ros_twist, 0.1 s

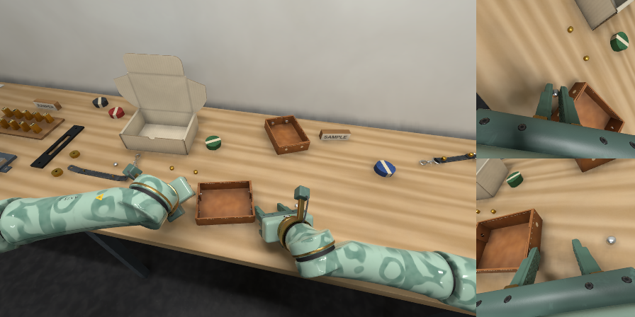R 451 -83 806, 74 24 -62, 21 -97 -13, 54. L 462 157 841, 55 5 -84, 49 -83 27, 12. Base. Head 0 48. Camera 162 0 1330, 67 0 -74, 0 -100 0

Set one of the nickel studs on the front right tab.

right_twist: {linear: {x: 0.000, y: 0.000, z: 0.000}, angular: {x: 0.00, y: 0.00, z: 0.00}}
right_gripper: {position: 0.054}
left_twist: {linear: {x: -0.005, y: -0.085, z: 0.041}, angular: {x: -0.69, y: 0.58, z: 0.64}}
left_gripper: {position: 0.000}
cmd_vel: {linear: {x: 0.000, y: 0.000}, angular: {z: 0.00}}
head: {pan: 0.00, tilt: 0.00}
